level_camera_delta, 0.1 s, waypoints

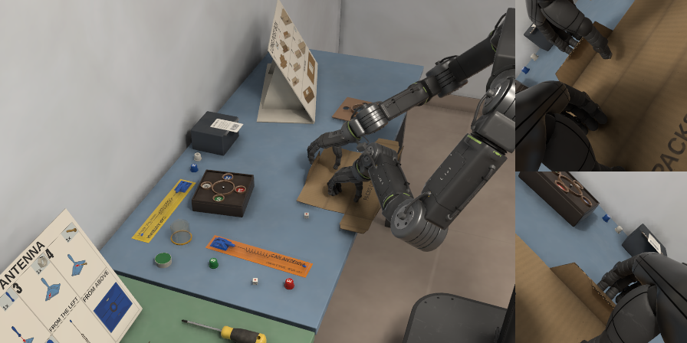R 163 1094 1512, -17 98 4, -96 -18 22, 57, tips 13 3 105, 18 73 105, 3 72 104, -11 75 102, -24 78 91. L 222 1127 1406, 0 100 1, 75 1 -67, 47, tips 11 -8 104, 18 -67 105, 4 -68 104, -10 -70 102, -23 -72 92. Base. Camera 1920, -1 60 80, 100 3 0

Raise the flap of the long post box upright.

R511507495498500493499t500500500i500496500m500503501r500500500l500500500 L500511498500500501499t501499501i500498500m500499500r500500500l500500500 B500501500
